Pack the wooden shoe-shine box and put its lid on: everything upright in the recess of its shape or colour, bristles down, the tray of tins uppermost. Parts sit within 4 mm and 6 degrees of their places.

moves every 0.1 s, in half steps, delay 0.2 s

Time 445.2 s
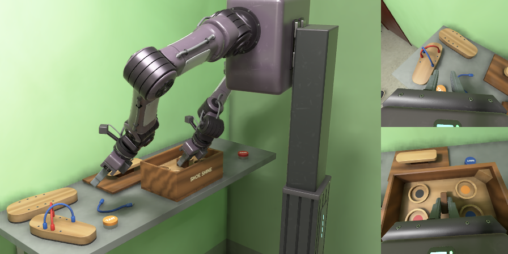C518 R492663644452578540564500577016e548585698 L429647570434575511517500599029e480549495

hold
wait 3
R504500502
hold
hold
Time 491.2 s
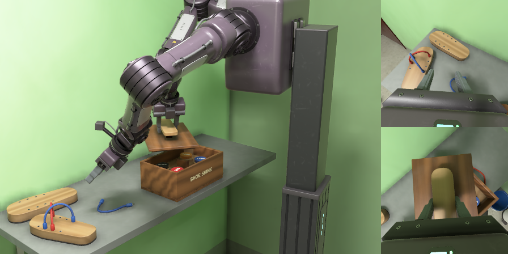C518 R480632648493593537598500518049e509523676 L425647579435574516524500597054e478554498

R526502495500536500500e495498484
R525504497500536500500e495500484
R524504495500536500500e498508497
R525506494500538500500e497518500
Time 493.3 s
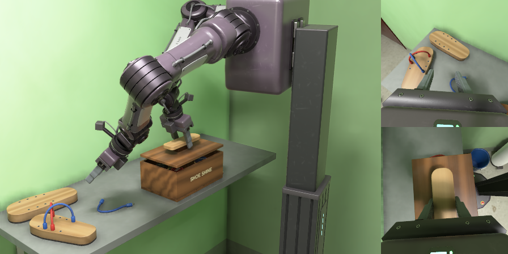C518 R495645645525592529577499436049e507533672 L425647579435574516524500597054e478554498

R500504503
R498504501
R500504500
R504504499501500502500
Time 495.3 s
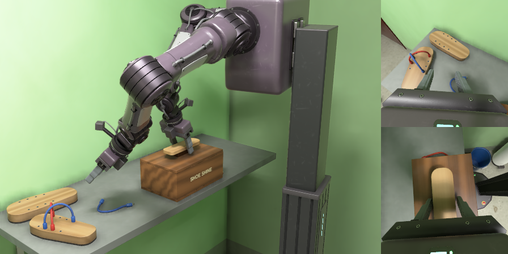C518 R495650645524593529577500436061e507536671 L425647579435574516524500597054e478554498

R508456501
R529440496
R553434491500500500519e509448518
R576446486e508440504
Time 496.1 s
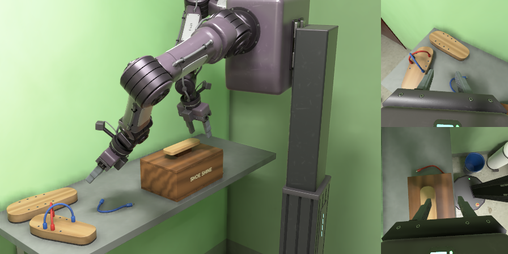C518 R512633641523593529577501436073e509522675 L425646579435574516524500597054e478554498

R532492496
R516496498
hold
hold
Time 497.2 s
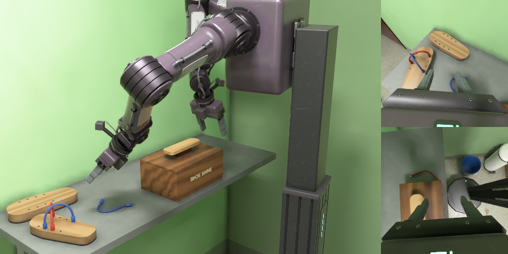C518 R522631639524593529577500436080e509521676 L425647579435574516524500597054e478554498

hold
hold
hold
hold
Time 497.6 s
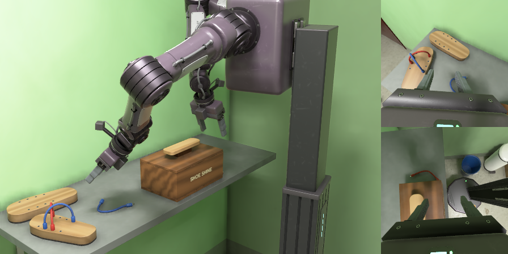C518 R522631639524593529577500436080e509521676 L425647579435574516524500597054e478554498

hold
hold
hold
hold
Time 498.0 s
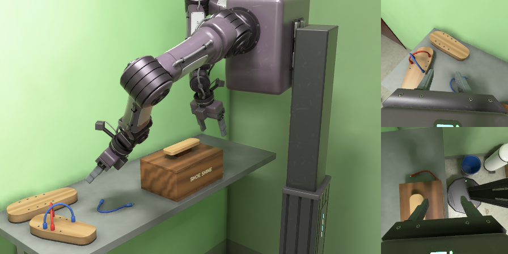C518 R522631639524593529577500436080e509521676 L425647579435574516524500597054e478554498

done
